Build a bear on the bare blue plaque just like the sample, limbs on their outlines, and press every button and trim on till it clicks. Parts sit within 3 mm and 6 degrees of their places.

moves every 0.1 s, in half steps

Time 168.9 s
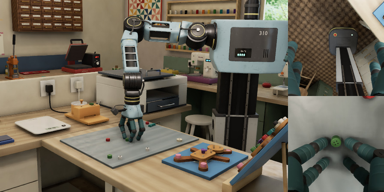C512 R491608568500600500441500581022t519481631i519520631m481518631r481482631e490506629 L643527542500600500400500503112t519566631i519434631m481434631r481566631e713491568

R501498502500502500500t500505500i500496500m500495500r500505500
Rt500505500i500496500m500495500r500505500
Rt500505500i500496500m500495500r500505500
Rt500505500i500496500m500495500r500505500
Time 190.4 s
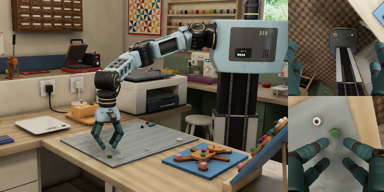C512 R472601527500600500406500465021t518482631i519519631m481518631r481482631e500530597 L643527542500600500400500503112t519566631i519434631m481434631r481566631e713491568

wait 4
R505496502
hold
hold
hold
R504508501t500497500i500502500m500503500r500497500
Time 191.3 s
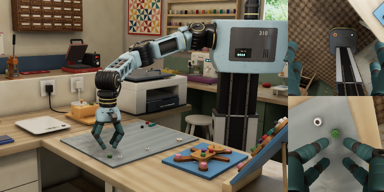C512 R472601527500600500406500465021t518482631i519519631m481518631r481482631e500530597 L643527542500600500400500503112t519566631i519434631m481434631r481566631e713491568

R506518500
R506530498
R504534501498500501500
R504530501i500501500
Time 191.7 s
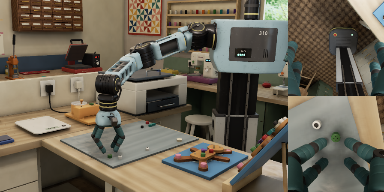C512 R472605527500600500406500465025t518479631i519520631m481521631r481479631e501532596 L643527542500600500400500503112t519566631i519434631m481434631r481566631e713491568

R503522501
R503512501
hold
hold
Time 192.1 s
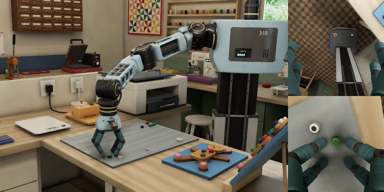C512 R472608527500600500406500465026t518479631i519521631m481521631r481479631e502533595 L643527542500600500400500503112t519566631i519434631m481434631r481566631e713491568

hold
R503498503
hold
hold
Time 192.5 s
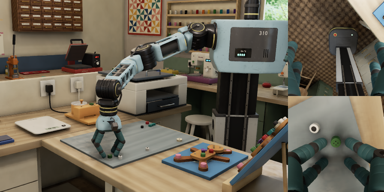C512 R473608527500600500406500465026t518479631i519521631m481521631r481479631e502533595 L643527542500600500400500503112t519566631i519434631m481434631r481566631e713491568

hold
Rt500506500i500496500m500495500r500504500
hold
Rt500506500i500496500m500494500r500504500
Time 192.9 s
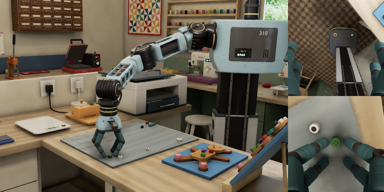C512 R473608527500600500406500465020t518483631i519519631m481519631r481481631e502533595 L643527542500600500400500503112t519566631i519434631m481434631r481566631e713491568

Rt500506500i500496500m500494500r500504500
Rt500506500i500496500m500494500r500504500
Rt500506499i500496500m500494499r500504500
Rt500500499i500501500m500494499r500504500
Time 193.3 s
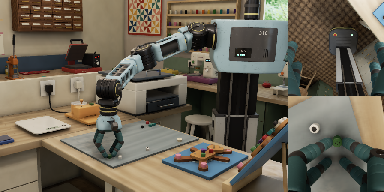C512 R473608527500600500406500465012t518488632i519517631m481513631r481485631e502533595 L643527542500600500400500503112t519566631i519434631m481434631r481566631e713491568

Rm500495500r500504501
Rm500496500r500504500
Ri500499500m500496500r500505500
Ri500499500m500496500r500506500
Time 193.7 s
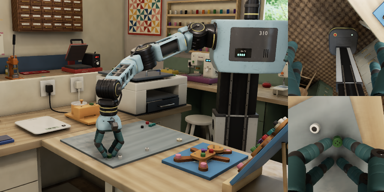C512 R473608527500600500406500465014t518487631i519518631m481508631r481490631e502533595 L643527542500600500400500503112t519566631i519434631m481434631r481566631e713491568

Rt500499500r500505500
Ri500499500m500499500r500501500
Rt500504499i500493498m500495497r500506497
Rt500507498i500488496m500490495r500510495
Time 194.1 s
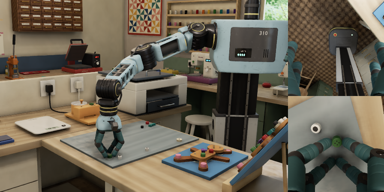C512 R473608527500600500406500465013t518487631i519516631m481506631r481492631e502533595 L643527542500600500400500503112t519566631i519434631m481434631r481566631e713491568

Rt500508497i500488495m500489494r500511494
Ri500489496
Rm500490495
hold
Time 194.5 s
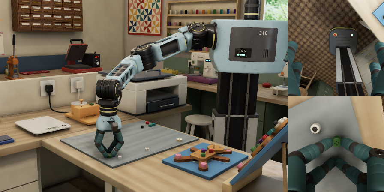C512 R473608527500600500406500465010t518488630i519515631m481505630r481493630e502533595 L643527542500600500400500503112t519566631i519434631m481434631r481566631e713491568

hold
R503478503
R507454502500498500500
R528428501500492500500
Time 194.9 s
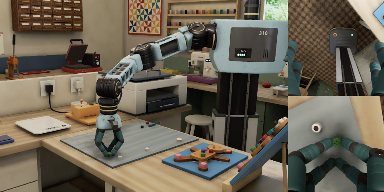C512 R473606527500600500407500465010t518488630i519515631m481505630r481493630e501532596 L643527542500600500400500503112t519566631i519434631m481434631r481566631e713491568

R555414500500484500500
R595422498500472500500
R628442497500462500500
R653466494502454499500
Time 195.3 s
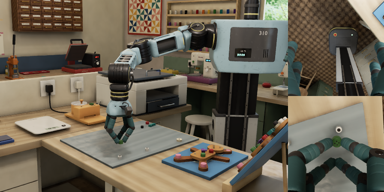C512 R484594526499600499412499453010t518488630i519515631m481505630r481493630e497527601 L643526542500600500400500503112t519566631i519434631m481434631r481566631e713491568

R666484494502450499500
R669494493501448497500
R669500493501448497500
R668504493501448497500
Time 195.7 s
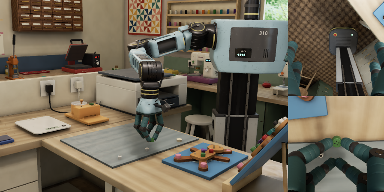C512 R510592524500600500428499431010t518488630i519515631m481505630r481493630e498529599 L643527542500600500400500503112t519566631i519434631m481434631r481566631e713491568

R661506494501452497500
R643510496500458500500
R619514496500464500500
R589516498499474498500
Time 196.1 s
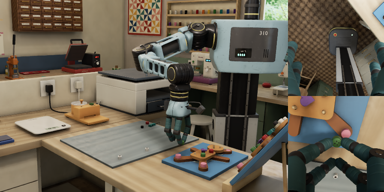C512 R533594522500600500446500416010t518488630i519515631m481505630r481493630e503533593 L643527542500600500400500503112t519566631i519434631m481434631r481566631e713491568

R561518499499484498500
R535514502
hold
hold
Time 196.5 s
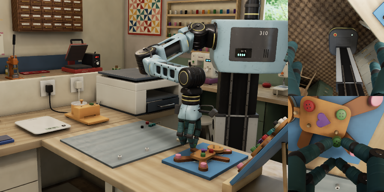C512 R541596522500600500452500412010t518488630i519515631m481505630r481493630e506535590 L643527542500600500400500503112t519566631i519434631m481434631r481566631e713491568

R503500501
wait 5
R499498503
hold
hold
hold
R501500502
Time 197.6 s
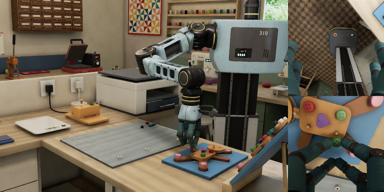C512 R541596522500600500452500412010t518488630i519515631m481505630r481493630e506535590 L643527542500600500400500503112t519566631i519434631m481434631r481566631e713491568

R503504501
R506506500
R508510499
R508510499
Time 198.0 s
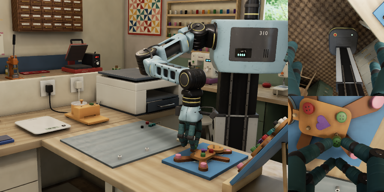C512 R541598521500600500452500412010t518488630i519515631m481505630r481493630e507536590 L643527542500600500400500503112t519566631i519434631m481434631r481566631e713491568

R506510500
R504510501
R503510501
R501510502
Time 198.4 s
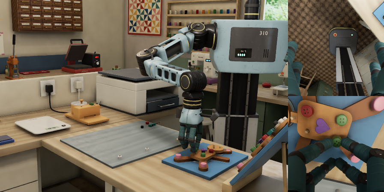C512 R542599521500600500452500412010t518488630i519515631m481505630r481493630e507536589 L643527542500600500400500503112t519566631i519434631m481434631r481566631e713491568

R501508502
R501508504
R501508504
R501508504
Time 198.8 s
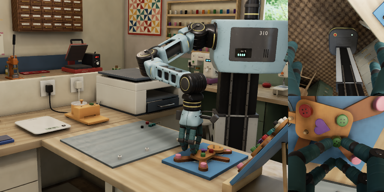C512 R542601521500600500452500412010t518488630i519515631m481505630r481493630e507537589 L643527542500600500400500503112t519566631i519434631m481434631r481566631e713491568

hold
hold
R501500502
hold
hold
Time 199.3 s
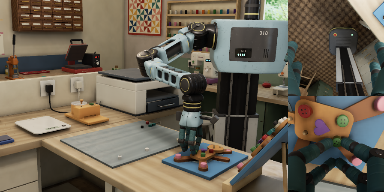C512 R542602521500600500452500412010t518488630i519515631m481505630r481493630e507537589 L643527542500600500400500503112t519566631i519434631m481434631r481566631e713491568

Rt500503499i500495498m500495498r500505498
Rt500501500i500501500m500499500r500499500
Rt500498500i500502500m500502500r500498500
Rt500496500i500504500m500504500r500496500
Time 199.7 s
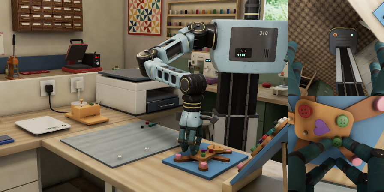C512 R542602521500600500452500412014t518487631i519517631m481506631r481491631e508537589 L643527542500600500400500503112t519566631i519434631m481434631r481566631e713491568

Rt500493500i500506500m500511500r500492500
Rm500511500r500492500
Rt500497500i500501500r500493500
Ri500498500m500505500
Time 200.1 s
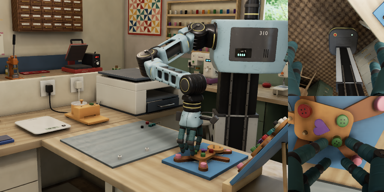C512 R542602521500600500452500412024t518481631i519521631m481516631r481483631e508537589 L643527542500600500400500503112t519566631i519434631m481434631r481566631e713491568

hold
hold
R501494502 L501494502
R501480502e503482497 L501482502e499482498
R501462502e503462497 L501462502e499464498
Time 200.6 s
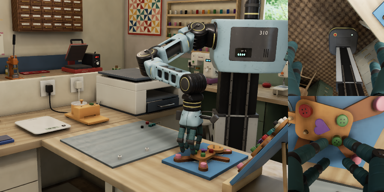C512 R542600521500600500452500412022t518481631i519519631m481518631r481482631e507537589 L643525542500600500400500503112t519566631i519434631m481434631r481566631e713490568

R501444502e503446497 L501446504e499446498
R501438504e503440497 L501438504e499440498
R503442503e503442497 L501442504e500442500
R503456501e503456497 L501456504e499456498
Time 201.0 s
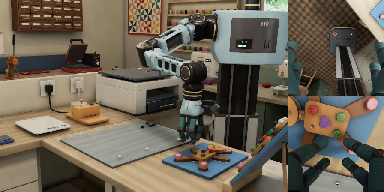C512 R542591521500600500452500412022t518481631i519519631m481518631r481482631e507528589 L643516542500600500400500503112t519566631i519434631m481434631r481566631e713481568

R501474502
R501488502
L503496501
hold
hold
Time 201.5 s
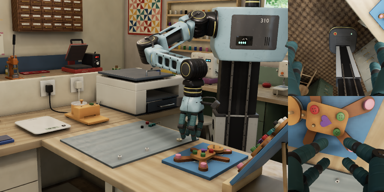C512 R542589521500600500452500412022t518481631i519519631m481518631r481482631e508524589 L643514542500600500400500503112t519566631i519434631m481434631r481566631e713478568

hold
R495498521500504500500t500498500i500502500m500503500r500497500
R486498543500510500500
R474500577500518500500
R465500606500526500500
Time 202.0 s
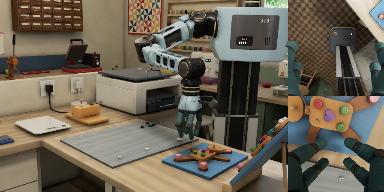C512 R540589526500600499449500414025t518479631i519520631m481520631r481479631e504523594 L643514542500600500400500503112t519566631i519434631m481434631r481566631e713478568

R458500632500534500500 L499498504
R452500646502538499500
R449498656502540499500
R448498659503540501500
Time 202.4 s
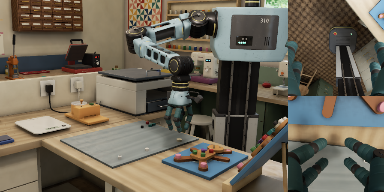C512 R533589547500600499433499425025t518479631i519521631m481521631r481479631e494514611 L643514542500600500400500503112t519566631i519434631m481434631r481566631e713478568

R449498660503542501500
R449496660503542501500
R449496660502542499500
R447496661502542499500e516366592
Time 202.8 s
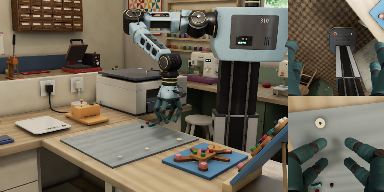C512 R525589572499600499418499442025t518479631i519521631m481521631r481479631e490495628 L643514542500600500400500503112t519566631i519434631m481434631r481566631e713478568

R447496661502544499500e529372587
R447498661502544499500e541382579
R449502660502544499500e546396571
R451506660502542499500
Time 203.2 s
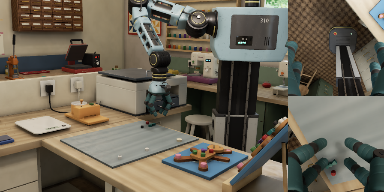C512 R517589597499600499407499463025t518479631i519521631m481521631r481479631e496475641 L643514542500600500400500503112t519566631i519434631m481434631r481566631e713478568

R451514653502540499500
R454522646502538499500
R460534627502532499500
R469544602502524499500
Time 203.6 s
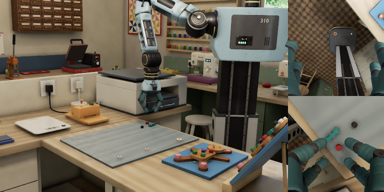C512 R509593620500600499401500483025t518479631i519521631m481521631r481479631e502467648 L643514542500600500400500503112t519566631i519434631m481434631r481566631e713478567

R479546571
R488540545503508501500
R495526523
R500514511
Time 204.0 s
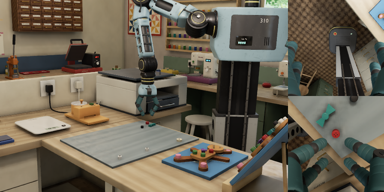C512 R506599629500600500401500490025t518479631i519521631m481521631r481479631e500471651 L643514542500600500400500503112t519566631i519434631m481434631r481566631e713478567

hold
R501500504
hold
hold
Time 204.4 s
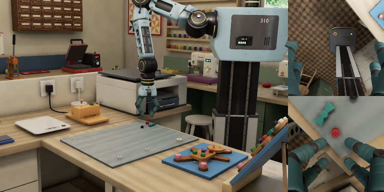C512 R506600630500600501400500490025t518479631i519521631m481521631r481479631e500472651 L643514542500600500400500503112t519566631i519434631m481434631r481566631e713478567

R502510499
R504522499
R503532497497500499500
R503536497
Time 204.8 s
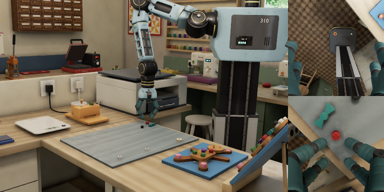C512 R506604629500600500400500490025t518479631i519521631m481521631r481479631e499475651 L643514542500600500400500503112t519566631i519434631m481434631r481566631e713478567

R501532497
R502526499
R503516501
hold
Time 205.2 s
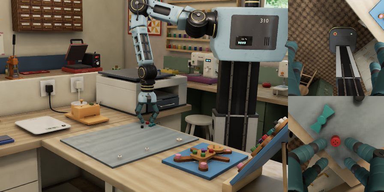C512 R507608629500600499400500490025t518479631i519521631m481521631r481479631e497480650 L643514542500600500400500503112t519566631i519434631m481434631r481566631e713478567

hold
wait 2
Rt500504500i500495500m500496500r500504500
hold
Rr500504500
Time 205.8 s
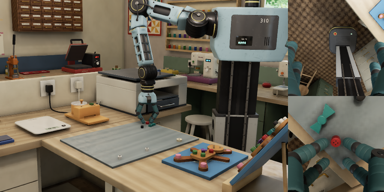C512 R507608629500600500400500490019t518482631i519517631m481518631r481482631e497480650 L643514542500600500400500503112t519566631i519434631m481434631r481566631e713478567

Rt500504500i500495500m500496500r500504500
Rt500504500i500495500m500496500r500504500
Rm500496500r500504500
Rt500499500i500500501m500496500r500504500
Ri500501500m500496500r500504500
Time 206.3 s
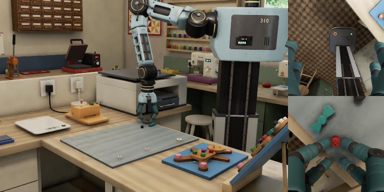C512 R507608629500600500400500490013t518485631i519514632m481513631r481487631e497480650 L643514542500600500400500503112t519566631i519434631m481434631r481566631e713478567

Rt500499500m500496500r500504500
Rm500496500r500504500
Rm500496500r500504500
Rm500496500r500504500
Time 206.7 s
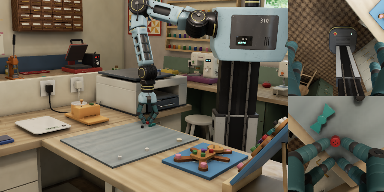C512 R507608629500600500400500490015t518484631i519515631m481509631r481491631e497480650 L643514542500600500400500503112t519566631i519434631m481434631r481566631e713478567

Rm500498500r500499500
Rt500503499i500494498m500497498r500503498
Rt500504500i500495500m500497500r500504500
Rt500504500i500495500
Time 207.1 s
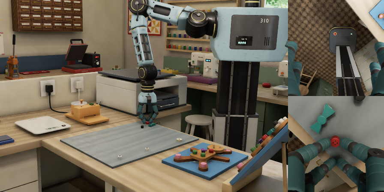C512 R507608629500600500400500490012t518485631i519513631m481507631r481493631e497480650 L643514542500600500400500503112t519566631i519434631m481434631r481566631e713478567

Rt500499500i500501500
Rt500502499i500495498m500497498r500503498
R501500502t500505497i500490495m500492495r500507495
Rt500508497i500487494m500489494r500510494
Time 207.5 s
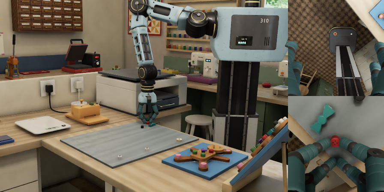C512 R507608629500600500400500490011t518485630i519512631m481506630r481494630e497480650 L643514542500600500400500503112t519566631i519434631m481434631r481566631e713478567

Ri500489495m500490495
Ri500489496
hold
hold
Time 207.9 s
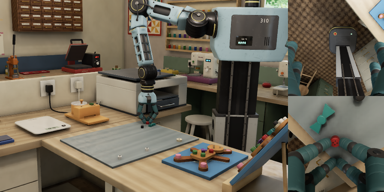C512 R507608629500600500400500490010t518486630i519512631m481506630r481494630e497480650 L643514542500600500400500503112t519566631i519434631m481434631r481566631e713478567

R503480501
R505458496
R515434478501502502500
R531422451500504500500e525444504
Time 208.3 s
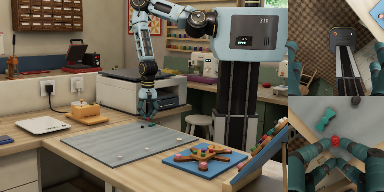C512 R507601627500600500400500491010t518486630i519512631m481506630r481494630e499475651 L643514542500600500400500503112t519566631i519434631m481434631r481566631e713478567

R549430417500508500500
R564444388500512500500
R575464369500514500500
R578478362498514501500
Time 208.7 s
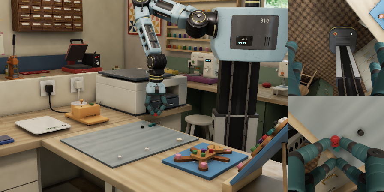C512 R517593610500600500400500497010t518486630i519512631m481506630r481494630e499474650 L643514542500600500400500503112t519566631i519434631m481434631r481566631e712478567

R577488358498514501500
R579492357498514501500
R579496357498514501500
R581498357498516501500
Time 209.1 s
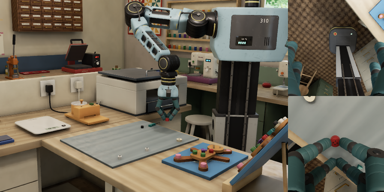C512 R528592587499600500400499505010t518486630i519512631m481506630r481494630e491490638 L643514542500600500400500503112t519566631i519434631m481434631r481566631e713478568

R581500357498516501500
R581500357497516499500
R581500357497514499500
R581502359497514499500e540584367
